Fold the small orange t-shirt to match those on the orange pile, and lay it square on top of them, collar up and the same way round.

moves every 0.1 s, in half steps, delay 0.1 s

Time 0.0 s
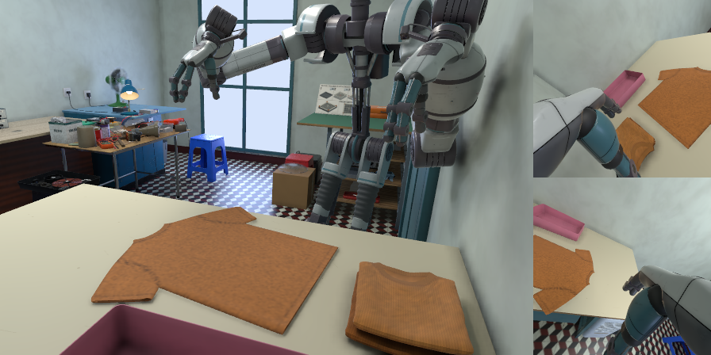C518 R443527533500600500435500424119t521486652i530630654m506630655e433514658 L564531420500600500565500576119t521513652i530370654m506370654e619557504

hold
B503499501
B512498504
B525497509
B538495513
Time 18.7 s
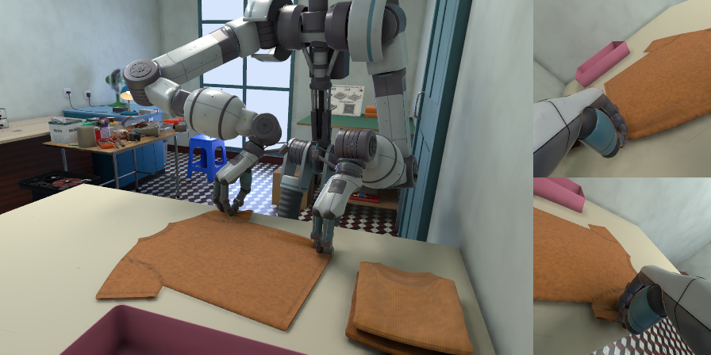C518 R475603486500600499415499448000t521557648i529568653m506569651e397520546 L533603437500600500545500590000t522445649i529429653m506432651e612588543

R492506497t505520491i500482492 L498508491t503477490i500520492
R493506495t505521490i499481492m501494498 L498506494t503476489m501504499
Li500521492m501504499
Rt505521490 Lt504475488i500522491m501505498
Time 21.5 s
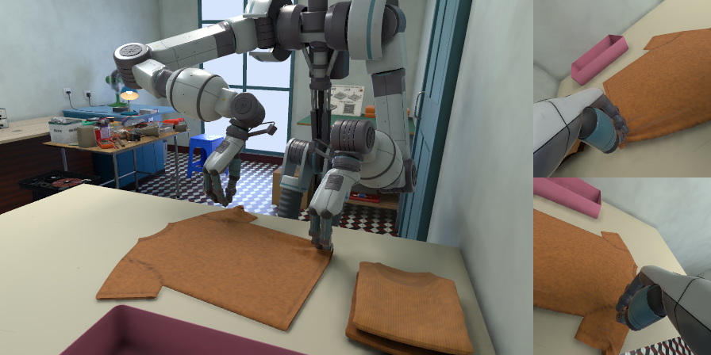C518 R470592479509599509425513435000t521551653i530568655m505566655e389507550 L532599435505599509544490589000t520441649i530433654m506436652e607589532

Rt503525490i499484493m501492496
Rt504526489i499484492 L500500500
R503502500499500501500t502507496i500497498m500505500
R505502503t501478501i501516501m500518501
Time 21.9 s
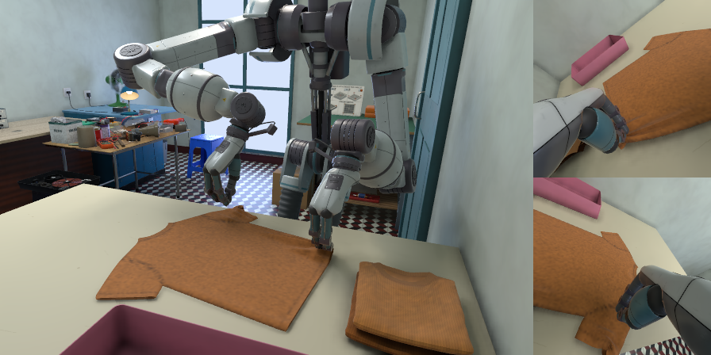C518 R470592479509599508425513435000t520555652i529566654m506563653e389507550 L532599435505599509544490589000t520441649i530432654m506436652e607589532

R508504503497502503500t501470502i501529501m500532502
R508504503498502504500t500467502m500526501
R510506505498502504500t500479500i500517500m500516500
R508506506496502504500t500490499
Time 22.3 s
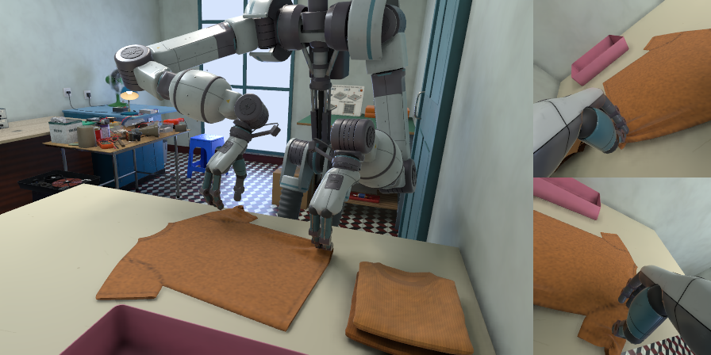C518 R472592480507600507424510435048t521525654i530593655m506593655e390509549 L532599435505599509544490589000t520441649i530433654m506436652e607589532

R508508506496502504500
R508508503497502505500t500499500
R510508502497504505500
R508510503496504504500t500501500
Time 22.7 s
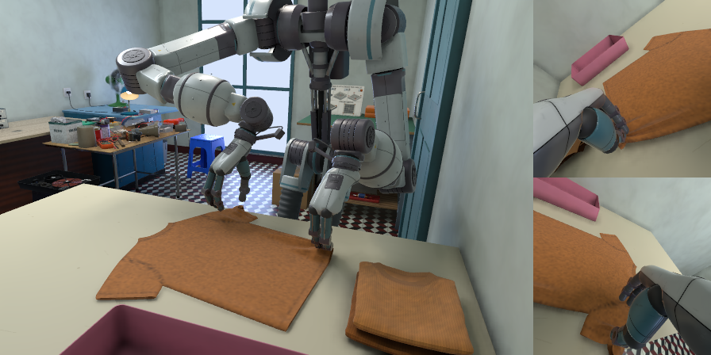C518 R474594481504600504423506436057t521519653i530597655m506596655e392511547 L532599435505599509544490589000t520441649i530433654m506436652e607589532

R505512503496502504500
R505512503496502504500
R503512503
R504512502500500503500
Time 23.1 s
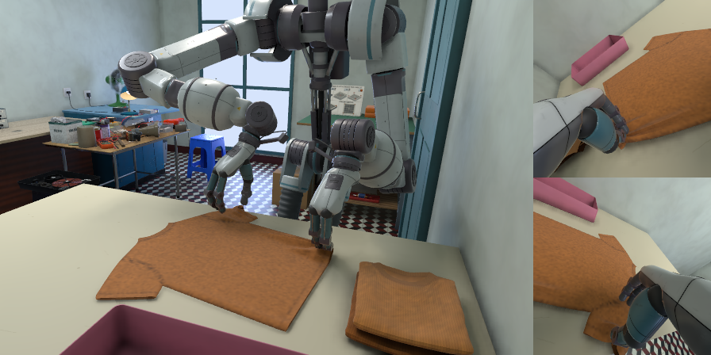C518 R475596481502600501422502438056t521520653i530597655m506596655e394514546 L532599435505599509544490589000t520441649i530433654m506436652e607589532

R503514500e505502493
R503514500e505502493
R500512500499500501500
R501512501
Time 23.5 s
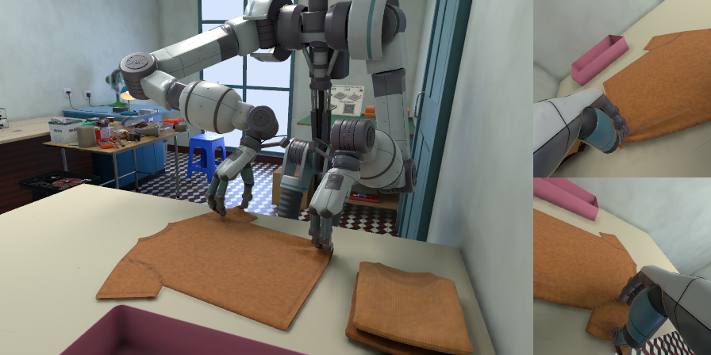C518 R475598481500600501422501438056t521520653i530597655m506596655e395515545 L532599435505599509544490589000t520441649i530433654m506436652e607589532

R501512501
R501510501
hold
hold
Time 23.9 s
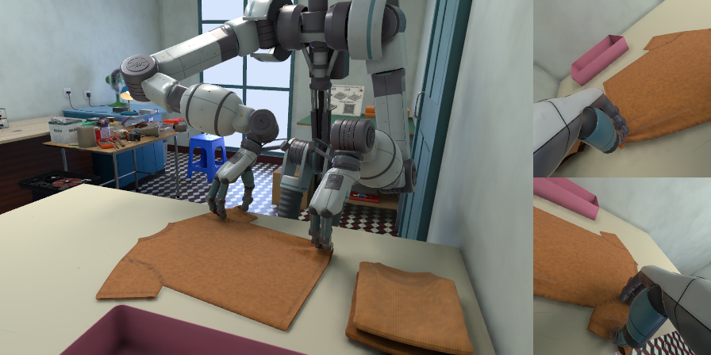C518 R475600481500600500422500438056t521520653i530597655m506596655e396517545 L532599435505599509544490589000t520441649i530433654m506436652e607589532

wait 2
R500502500
R500504500
R500506500
R500506500
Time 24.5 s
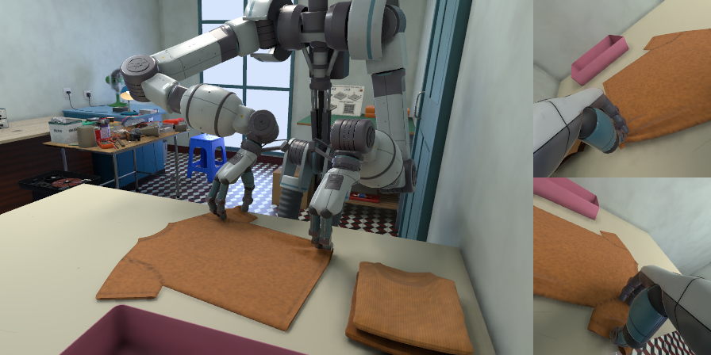C518 R475601481500600500422500438056t521520653i530597655m506596655e396517545 L532599435505599509544490589000t520441649i530433654m506436652e607589532

R500506500
R500506500
R500506500
R500506500
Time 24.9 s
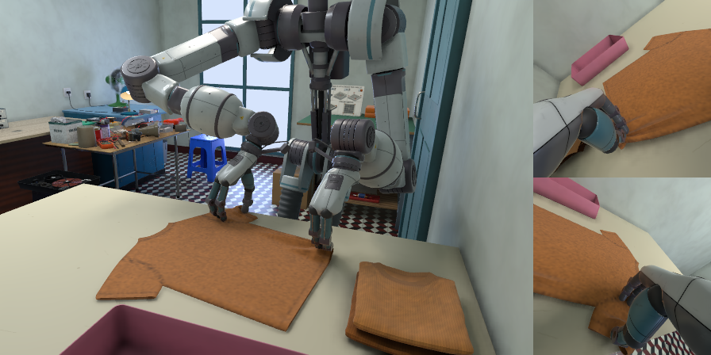C518 R475602481500600500422500438056t521520653i530597655m506596654e396518545 L532599435505599509544490589000t520441649i530433654m506436652e607589532

R500506500i500500499
hold
Rt501500501
Ri500499500
Rm500501500
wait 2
Rt501501500i500498500m500498500
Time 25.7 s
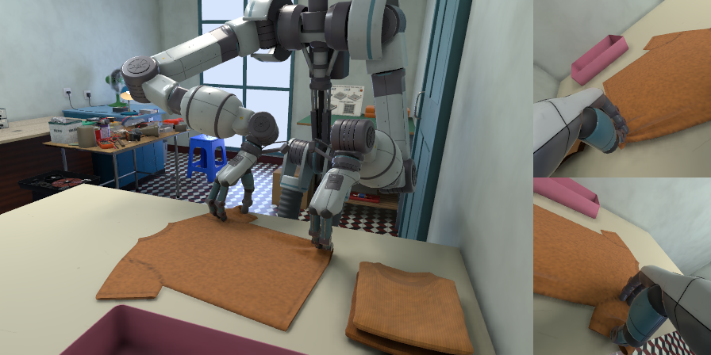C518 R475602481500600500422501438055t521520653i530596654m506596654e396518545 L532599435505599509544490589000t520441649i530433654m506436652e607589532

R497504500t501505499m500499500
R496504498t501511499i500494500m500497500
Rt501517497i500490499m500495499
R496504498t501516498i500490499m500494499
R496504498t501513498i500491499m500494499
R497504497t501508499i500492499m500494500
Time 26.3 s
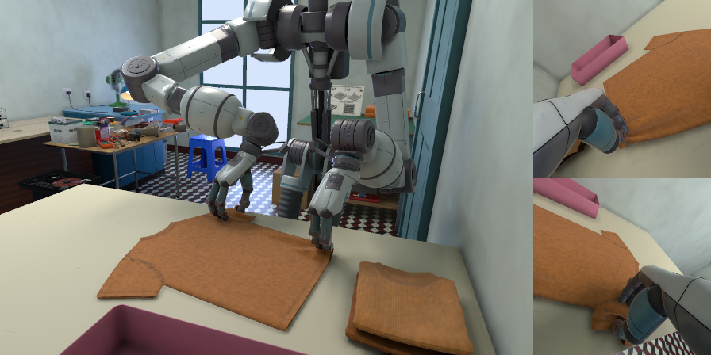C518 R475602481500600500422500438034t522535651i530588654m506591653e396518545 L532599435505599509544490589000t520441649i530433654m506436652e607589532

R497504497t500505499m500495500
Rm500496500
R497504500t500500501i500497500m500497500
R496504498
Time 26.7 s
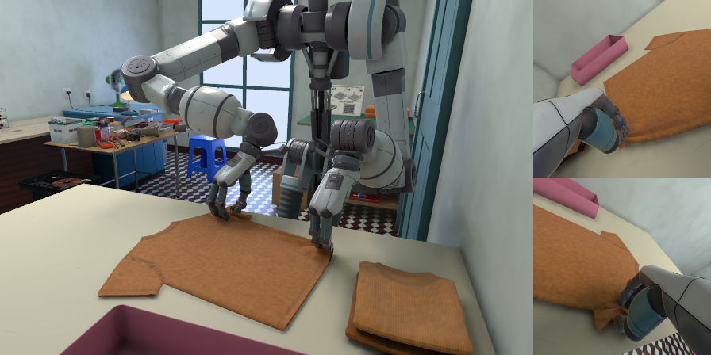C518 R474603481500600500422500438020t523542650i530581653m506585653e396518545 L532599435505599509544490589000t520441649i530433654m506436652e607589532

hold
R496506498t500504499i500496499m500497500
Rt500503499i500497500
R496506498t500506499i500495500m500497500
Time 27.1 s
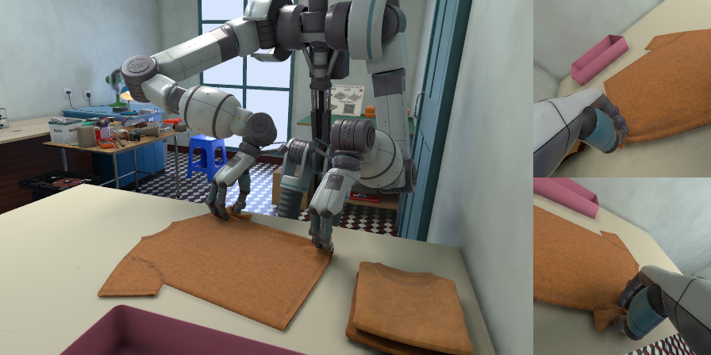C518 R474603480500600500422500438018t523542651i530579653m506582653e396517546 L532599435505599509544490589000t520441649i530433654m506436652e607589532

Rt500507498i500495499m500497499
R497504497t500507499i500495499m500497500
Rt500506499i500495499m500497500
R499504499m500497500
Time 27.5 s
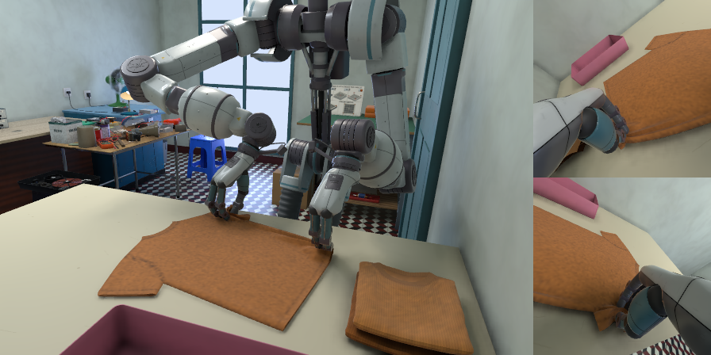C518 R473603480500600500422500438008t523548650i530575653m506578652e395517546 L532599435505599509544490589000t520441649i530433654m506436652e607589532

R497506500t500505499i500496499m500497500
R496506498i500495499m500497500
Rt500506499m500497500
R496504498t500506498i500495499
